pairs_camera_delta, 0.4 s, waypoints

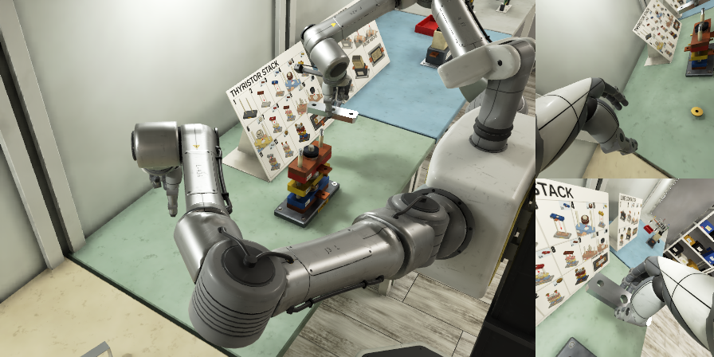R 185 -201 1511, 0 78 62, 41 -57 72, 33, tips 14 26 134, 25 75 135, 7 75 136, -11 46 60. L -198 37 1090, 0 79 62, 25 60 -76, 69, tips 12 -8 134, 26 -93 136, 7 -93 135, -11 -44 71. Base. Camera 987, 0 -79 -62

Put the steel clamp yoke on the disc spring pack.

R: position x=-27 y=+10 z=-73 rotation rx=-0.2 ry=-23.3 rz=-18.6 grip=-15 thumb thumb_x=+4 thumb_y=+43 thumb_z=-18 index index_x=-3 index_y=-23 index_z=-8 middle middle_x=-1 middle_y=-23 middle_z=-10 ring ring_x=+0 ring_y=+0 ring_z=+0 | L: position x=+0 y=+0 z=+0 rotation rx=+0.1 ry=+0.0 rz=+0.0 grip=-1 thumb thumb_x=+0 thumb_y=+0 thumb_z=+0 index index_x=+0 index_y=+0 index_z=+0 middle middle_x=+0 middle_y=+0 middle_z=+0 ring ring_x=+0 ring_y=+0 ring_z=+0 | base forward=+0 left=+0 turn_left=+0.0
